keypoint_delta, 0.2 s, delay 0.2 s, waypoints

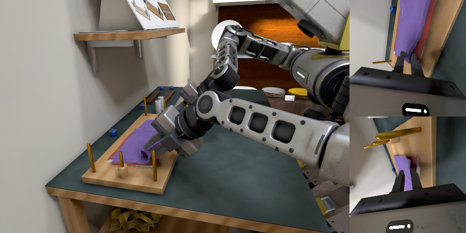R -7 283 660, -73 65 18, 64 76 -15, 18. L -64 284 465, -67 64 37, 64 75 -14, 18. Base. Camera 342, -1 39 92, 100 3 0

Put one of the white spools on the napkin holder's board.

R497496501500500499500500500 L498498501498498501499498501 B500500500
